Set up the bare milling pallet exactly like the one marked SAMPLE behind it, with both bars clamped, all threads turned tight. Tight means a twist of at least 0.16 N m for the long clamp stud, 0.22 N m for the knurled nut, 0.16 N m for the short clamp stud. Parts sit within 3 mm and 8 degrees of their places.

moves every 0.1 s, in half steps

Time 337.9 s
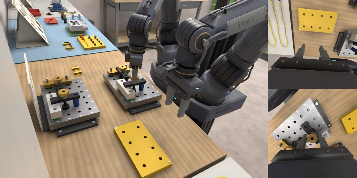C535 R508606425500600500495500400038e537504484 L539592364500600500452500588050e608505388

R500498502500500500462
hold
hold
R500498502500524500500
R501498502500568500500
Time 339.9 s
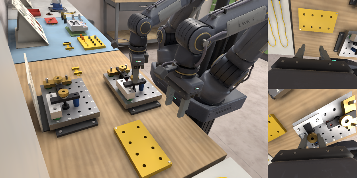C535 R509606425500600500498500600034e569514462 L539592364500600500452500588050e608505388

R500498502500612502500e540538464
R500498502500614502500
R500498502500614502500
R500498502500614500500e532544463
R500498502500612500500
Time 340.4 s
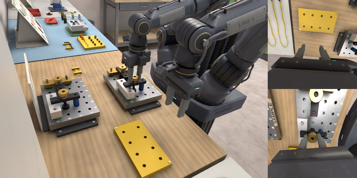C535 R509606425500600500585500553034e578524453 L539592364500600500452500588050e608505388

R500498502500612500500
R500498502500612500500e522546470
R500498502502616500500
R500498502502614500500
R500498502500588500500e512536478
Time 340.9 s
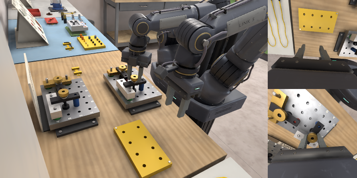C535 R508606425500600500590500456034e583536446 L539592364500600500452500588050e608505388

R500498502500546502500
hold
hold
hold
R500498502500498500510
R500498502500498500508
